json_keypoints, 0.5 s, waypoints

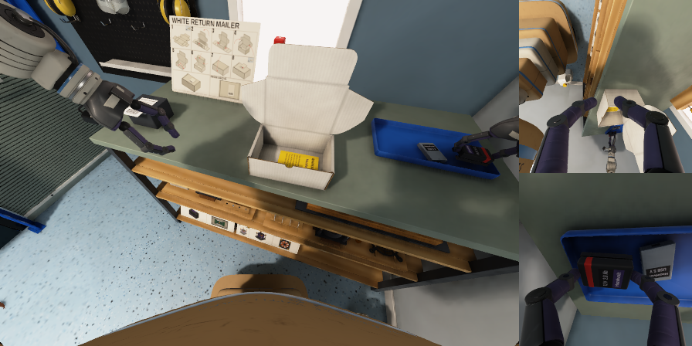R 484 -670 56, 28 -21 -94, 42 91 -8, 72, tips 0 -46 146, 0 43 147. L 414 205 165, 14 -51 -85, 99 1 16, 25, tips 0 21 146, 0 -20 146. Base. Head 0 52. Camera 105 -2 435, 62 0 -79, 0 -100 0
{"right": {"points": [450.3, -644.8, 168.6, 464.9, -712.1, 59.9, 503.4, -628.4, 52.6], "thumb": [0.0, -45.8, 145.9], "index": [0.0, 43.2, 146.6]}, "left": {"points": [396.7, 266.3, 266.6, 435.8, 205.1, 168.4, 391.6, 204.5, 161.4], "thumb": [0.0, 21.0, 145.8], "index": [0.0, -20.4, 146.5]}, "base": [0.0, 0.0, 0.000], "head": [0.000, 0.901]}

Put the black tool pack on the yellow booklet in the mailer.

{"right": {"points": [428.4, -563.9, 209.1, 463.1, -617.3, 100.2, 473.8, -540.6, 93.8], "thumb": [0.0, -27.2, 144.0], "index": [0.0, 15.3, 141.6]}, "left": {"points": [396.1, 266.7, 266.6, 435.5, 205.5, 168.6, 390.7, 204.9, 161.5], "thumb": [0.0, 20.7, 145.5], "index": [0.0, -20.7, 146.6]}, "base": [-0.1, 0.1, 0.000]}
